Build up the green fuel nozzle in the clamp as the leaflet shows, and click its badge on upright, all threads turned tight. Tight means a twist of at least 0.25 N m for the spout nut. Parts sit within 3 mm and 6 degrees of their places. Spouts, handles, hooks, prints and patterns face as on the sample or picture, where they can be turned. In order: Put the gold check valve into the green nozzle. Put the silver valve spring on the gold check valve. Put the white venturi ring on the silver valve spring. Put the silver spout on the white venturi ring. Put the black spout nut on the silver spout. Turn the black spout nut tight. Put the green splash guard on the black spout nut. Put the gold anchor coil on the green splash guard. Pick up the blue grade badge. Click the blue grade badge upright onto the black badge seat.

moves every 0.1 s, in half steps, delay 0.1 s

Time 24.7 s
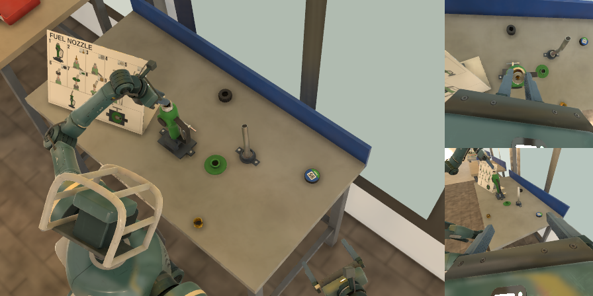C559 R538875390465533587588481543110e504898308 L423889532544585530555501416024e341886493

L500516500
L500510500
hold
L500502500
hold
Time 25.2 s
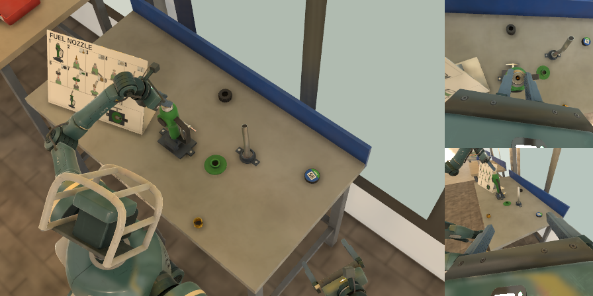C559 R538875390465533587588481543110e504898308 L423892532544585530555501416024e340886492

hold
L500500500500500500511
hold
hold
hold
L500498500
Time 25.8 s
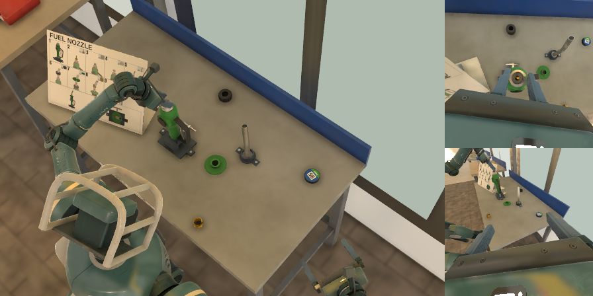C559 R538875390465533587588481543110e504898308 L423892532544585530555501416035e340886492

L499488498
L500478496497500499505
L515466489489498497500
L538460482476494495506
L575468475461486493500e585478534
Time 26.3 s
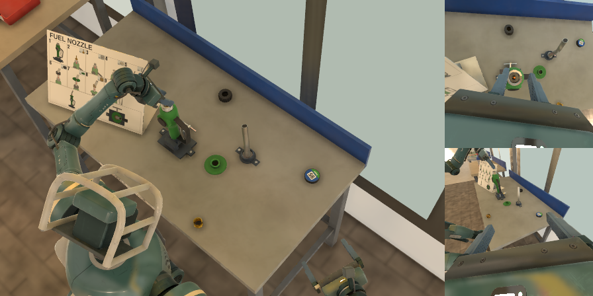C559 R538875390465533587588481543110e504898308 L426886530545586524556493418045e347885495

L605482466450478494504e598470533
L619502465451472499500e604466527
L625520469455466503504
L621542473470460508500
L614560477485456514500
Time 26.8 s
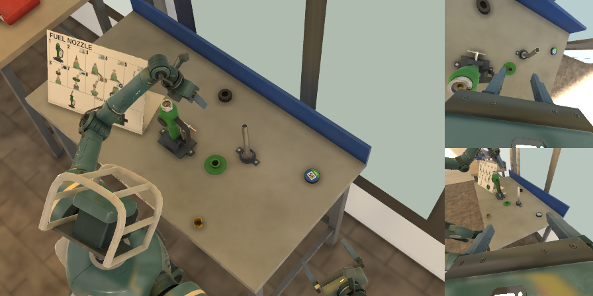C559 R538875391465534587588481543110e504898308 L456888522542591500576465444053e374880500

L604574483503452517500
L595584488517450518500
L587588491530452520500
L577582492536454518500
L557562495532464511500
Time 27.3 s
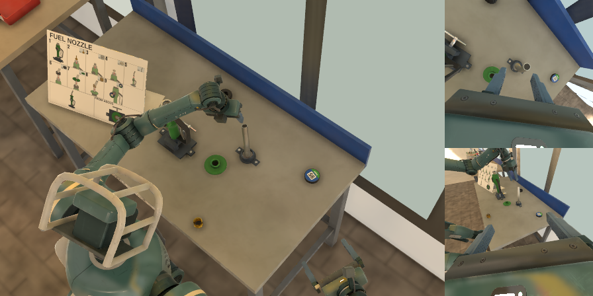C559 R538875391465534587588481543110e504898308 L480908518521594528597485479053e399882493

L536540498525476506500e540496481
L514520501e518492494
Le504496500
L500504500500500500500
hold
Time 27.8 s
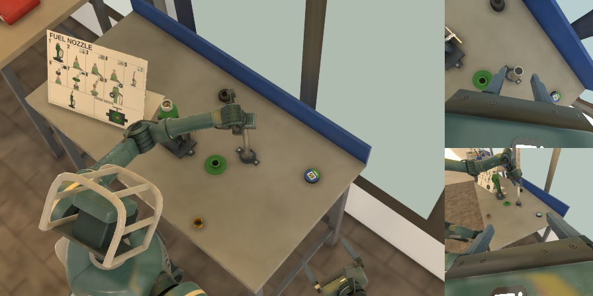C559 R538875390465533587588481543110e504898308 L485913518514590540599490488053e405882491

L500502500500500500494
L500506500
L501514502500500500491
L502524503
L503532505
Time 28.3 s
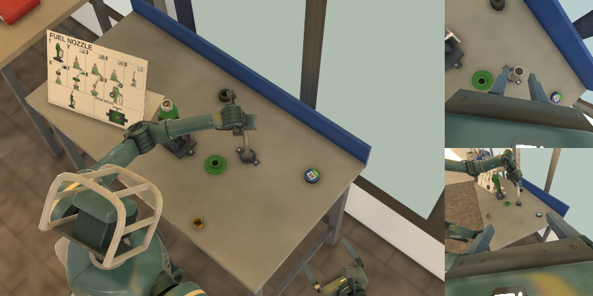C559 R538875390465533587588481543110e504898308 L485916518514590540599490488041e405883490

L503536505
L502536503
L502528503
L501518502500500500497
L503508501
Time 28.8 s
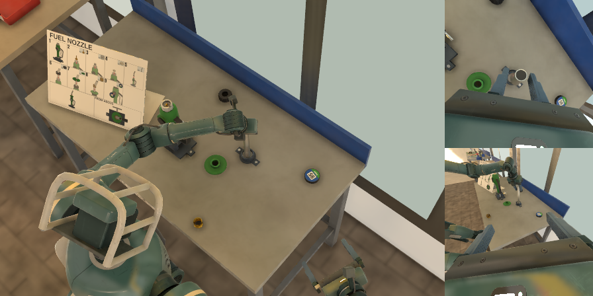C559 R538875391465533587588481543110e504898308 L486924519514591540599490488038e404886489

hold
L500500500
hold
hold
hold
L500500500500500500462
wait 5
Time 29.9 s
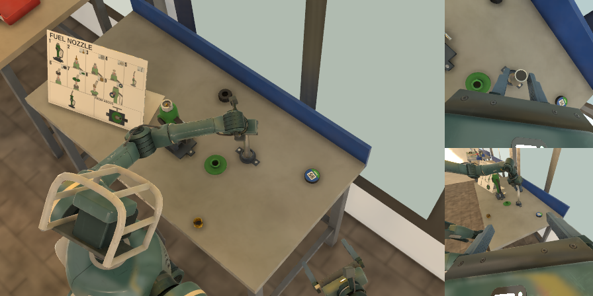C559 R538875390465533587588481543110e504898308 L486924519514591540599490488034e405886489

hold
hold
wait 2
L500496500
L500488500
L500474500
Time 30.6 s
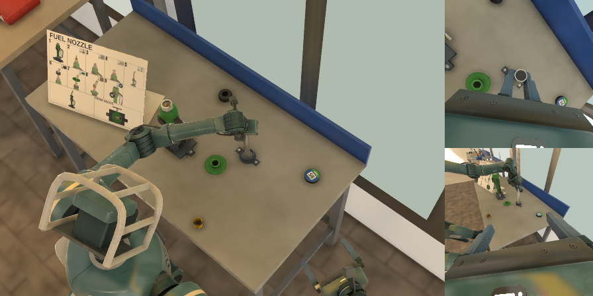C559 R538875391465533587588481543110e504898308 L486924519514591540599490488020e405885489

L500460500
L501450497501504497500
L503446494500512493500
L506442487502526487500
L512438477503542482500
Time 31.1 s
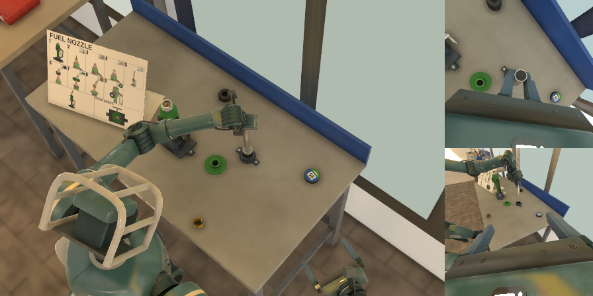C559 R538875390465533587588481543110e504898308 L487913518519590540597487482020e402882492

L514438469506556475500
L516436463508564474500
L515434461512568477500
L514432460516568479500
L511432459518568483500
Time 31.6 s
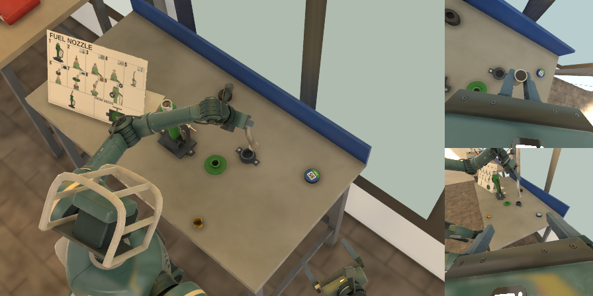C559 R538875390465533587588481543110e504898308 L490895509555579526570473434020e389881497

L508430458520568486500
L504430456523570491500
L501430453523570496500
L496432449523570500500
L491434445522570506500
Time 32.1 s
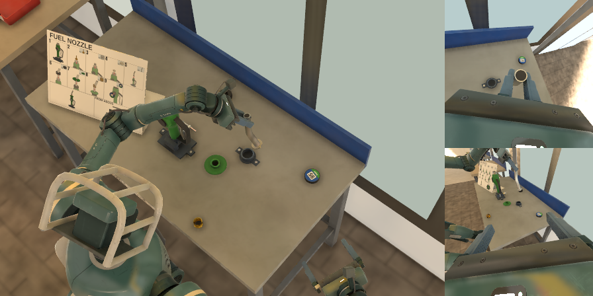C559 R538875391465533587588481543110e504898308 L491877498570571500515485402020e387874499

L486434441521570508500
L479434436520570514500
L473436430517570518500
L467438427515570521500
L461442425511566523500
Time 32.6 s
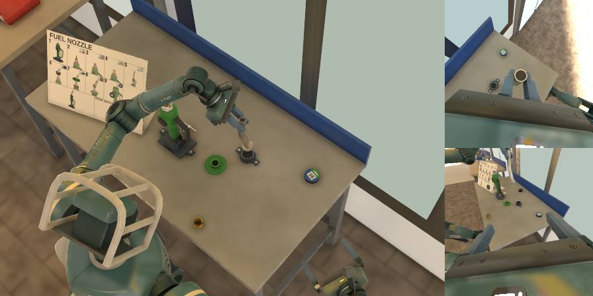C559 R538875391465533587588481543110e504898308 L486861481552581473454500411020e398860498

L458444425509562527500e542416478
L462454434507552524500e526414480
L470464453504536519500e512432484
L481480472500522512500e507462489
hold
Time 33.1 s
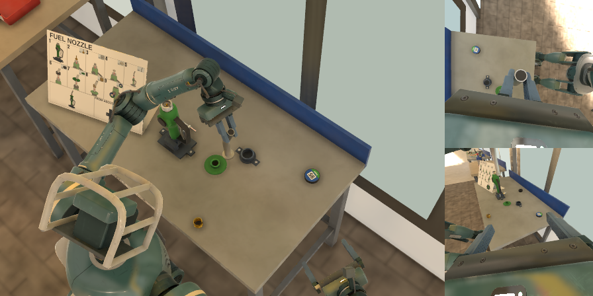C559 R538875390465533587588481543110e504897308 L476849465520590462420492440020e405842493

hold
hold
L500500500
B500501500
B501503501
B502507501
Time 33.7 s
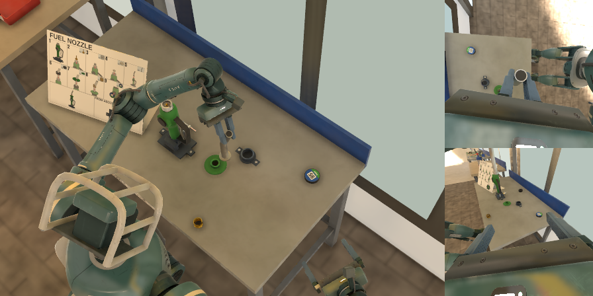C559 R538875391465533587588481543110e504898308 L476848464518590461419491442020e405842493

B502511502
B503515503
B504518504
B505522504
B505525504
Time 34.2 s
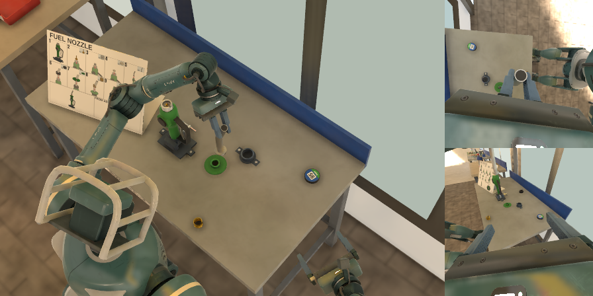C559 R534875398464533587588481544110e500898317 L471848471518590461420491441020e399842501

B506528505
B507531505
B507533506
B508535506
B508536507
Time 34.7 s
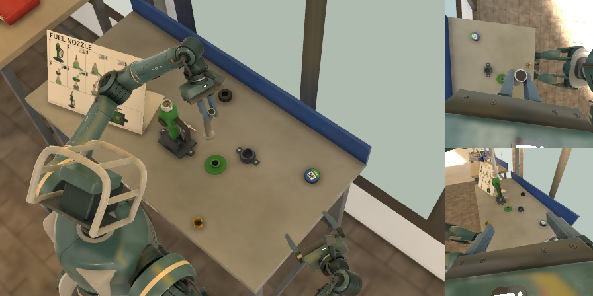C559 R525875415462533586587481545110e493898333 L461849487519590461421491440020e388842515

B508538507
B508539507
B509540507
B509540508
B509540508
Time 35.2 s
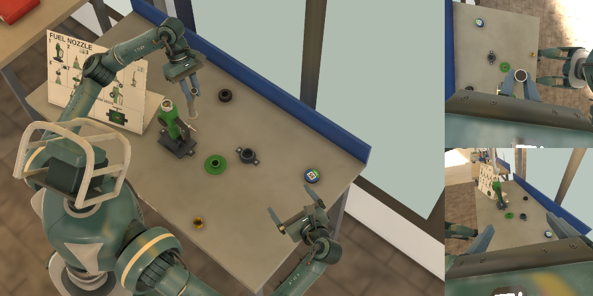C559 R514875436460533585586481548110e483898354 L448848506520590462422491438020e374842533

B508540507
B508539507
B508538507
B508536507
B508534506
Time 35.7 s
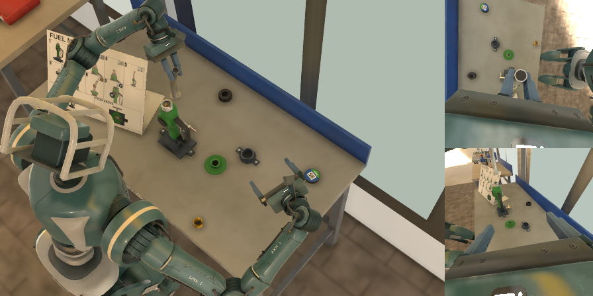C559 R502875457458533584585481550110e473898374 L434849526521590462424491436020e359842550

B507532506
B506530505
B506527505
B505524504
B505521504
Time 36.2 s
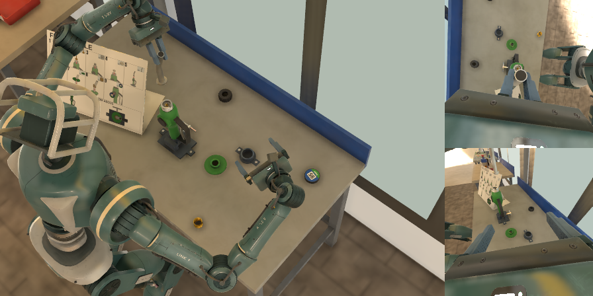C559 R492875473456533583583481552110e466898389 L422848540522590463425491434020e348842563

B504517503
B503513502
B502509502
B501506501
hold
